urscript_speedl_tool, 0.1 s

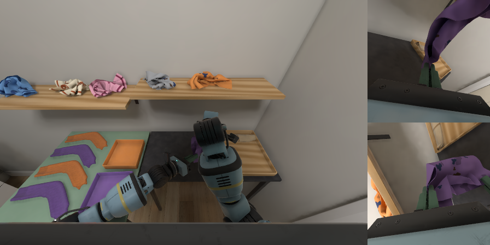R 109 364 393, 20 59 78, -14 81 -57, 3. L 58 547 351, 80 17 58, 58 -43 -69, 3. Base. Head 0 42. Camera 679, 0 67 74, 100 0 0

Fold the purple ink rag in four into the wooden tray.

speedl(in_tool([-0.014, 0.043, 0.045, -0.09, -0.04, 0.00]), a=5) # right
rq_move(246) # right
speedl(in_tool([-0.044, 0.008, -0.030, 0.19, -0.29, -0.43]), a=5) # left
rq_move(246) # left
set_base([0.000, 0.000, 0.00])
set_head([0.00, 0.00])
